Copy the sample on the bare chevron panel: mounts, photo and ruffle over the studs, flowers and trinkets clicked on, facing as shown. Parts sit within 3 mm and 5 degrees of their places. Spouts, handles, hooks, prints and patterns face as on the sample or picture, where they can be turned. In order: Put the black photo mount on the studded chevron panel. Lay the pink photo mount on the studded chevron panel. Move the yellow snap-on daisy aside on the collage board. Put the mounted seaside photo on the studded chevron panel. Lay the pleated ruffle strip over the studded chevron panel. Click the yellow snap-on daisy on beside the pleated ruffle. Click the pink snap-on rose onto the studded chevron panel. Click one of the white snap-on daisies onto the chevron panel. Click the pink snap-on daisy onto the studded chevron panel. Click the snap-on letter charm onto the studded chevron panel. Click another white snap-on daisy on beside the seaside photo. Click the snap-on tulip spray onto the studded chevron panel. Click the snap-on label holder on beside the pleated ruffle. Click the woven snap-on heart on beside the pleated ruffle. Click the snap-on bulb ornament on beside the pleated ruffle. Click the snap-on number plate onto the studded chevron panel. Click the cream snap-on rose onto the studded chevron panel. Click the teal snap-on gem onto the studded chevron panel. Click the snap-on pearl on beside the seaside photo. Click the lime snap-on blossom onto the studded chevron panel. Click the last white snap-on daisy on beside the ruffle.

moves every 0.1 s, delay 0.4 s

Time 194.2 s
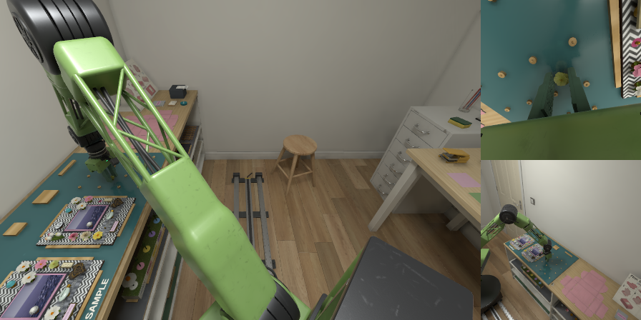C539 R360665412501600500484501401025e419516362

R500501500500499500510
R500500500500500500508
hold
hold
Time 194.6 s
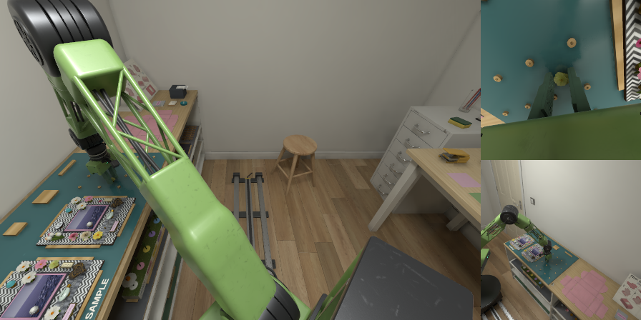C539 R360667412501600500484500401025e418517363

hold
hold
R500494500
R500488500500498500500
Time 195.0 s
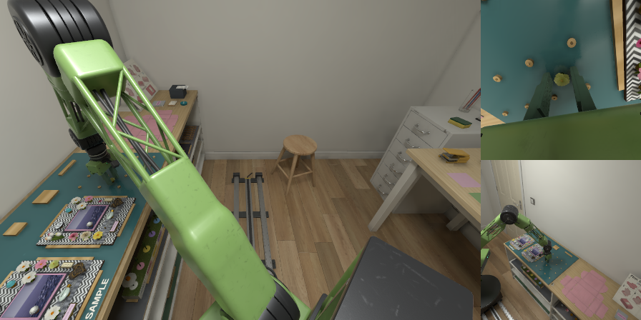C539 R360667412500600500484500401033e418517363

R500482500500494500500
R500481500500487500505
R499487500500475500500
R498495501500465500500
R498500501499460500500
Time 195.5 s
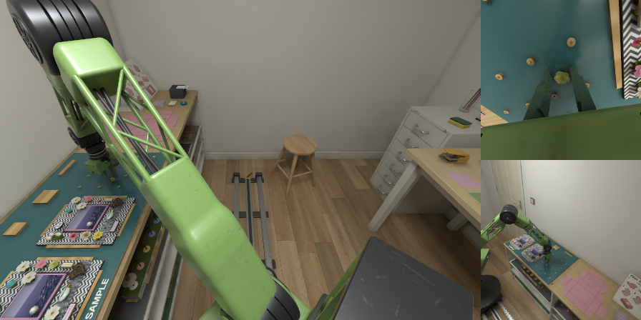C539 R360665412501600500484500401033e419516362

R499499500499459500500
R499500500500459500500
R499500499500459500500
R499500500500460500500
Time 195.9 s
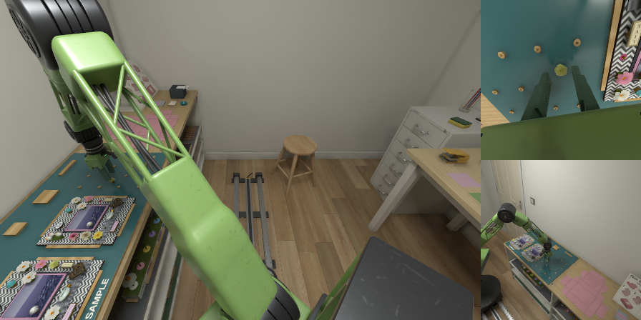C539 R359659412500600501511501401038e421513360

R499500500500463500500
R499500500500471500500
R499500500500483500500
R499500500500492500500
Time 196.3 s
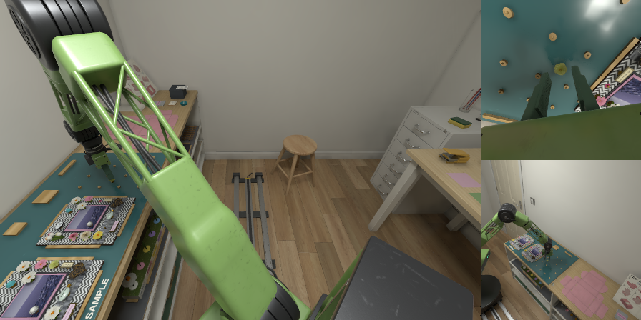C539 R359659413500600500571500430038e421513360

hold
hold
R501500500500500500500
hold
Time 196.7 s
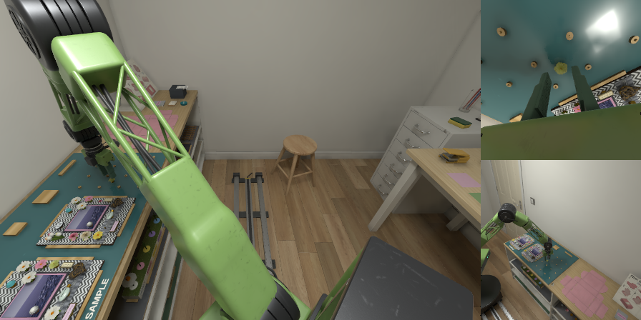C539 R358659413500600500594500466038e421514360

R500500500
hold
hold
hold
